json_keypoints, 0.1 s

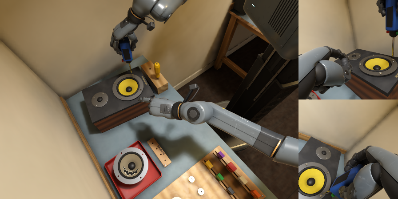R 584 -167 357, 1 -1 -100, 100 -7 1, 34, tips 17 26 123, 26 76 124, 6 79 124, -15 77 121. L 532 55 238, 15 -52 -84, -93 21 -30, 0, tips 35 -78 94, 30 -110 121, 6 -40 65, -13 -38 59. Base. Camera 583 409 928, -5 -48 -87, -97 25 -9
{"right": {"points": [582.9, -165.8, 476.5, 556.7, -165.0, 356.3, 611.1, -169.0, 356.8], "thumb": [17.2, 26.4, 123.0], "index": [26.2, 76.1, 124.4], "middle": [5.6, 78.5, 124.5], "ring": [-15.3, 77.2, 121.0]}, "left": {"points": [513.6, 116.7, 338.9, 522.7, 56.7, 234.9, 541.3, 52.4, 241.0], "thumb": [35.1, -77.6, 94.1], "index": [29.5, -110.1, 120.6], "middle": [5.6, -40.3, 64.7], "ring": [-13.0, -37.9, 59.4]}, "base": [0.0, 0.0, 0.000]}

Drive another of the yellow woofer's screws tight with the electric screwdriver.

{"right": {"points": [582.2, -165.3, 477.4, 563.4, -165.1, 357.2, 602.9, -168.0, 357.6], "thumb": [19.4, 54.9, 112.1], "index": [25.2, 58.4, 120.5], "middle": [5.6, 68.6, 121.6], "ring": [-15.4, 73.0, 120.5]}, "left": {"points": [513.7, 117.3, 338.8, 522.8, 57.2, 234.8, 541.4, 52.9, 240.9], "thumb": [35.0, -77.5, 94.1], "index": [29.2, -110.8, 120.1], "middle": [5.6, -40.3, 64.6], "ring": [-12.8, -38.0, 59.3]}}
